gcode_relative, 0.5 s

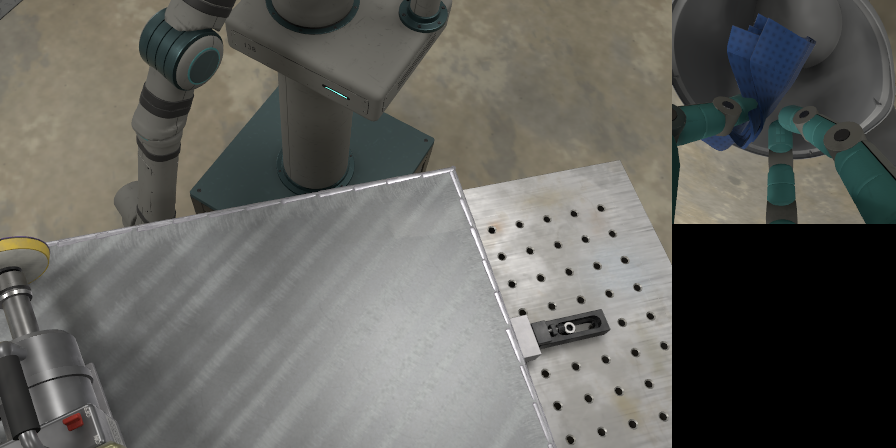R 515 -154 344, 26 -4 -97, -8 99 -6, 14, tips 0 -35 177, 7 2 181, -8 1 181. Camera 801 496 1819, -40 -21 -89, -53 85 4

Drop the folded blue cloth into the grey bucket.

G91 G1 X0.0 Y0.1 Z19.0 A0.0 B0.0 C0.0 S93.0
M100 (thumb) 0.0 -38.3 2.4
M100 (index) 40.7 24.9 -1.2
M100 (middle) -40.1 25.7 -1.2
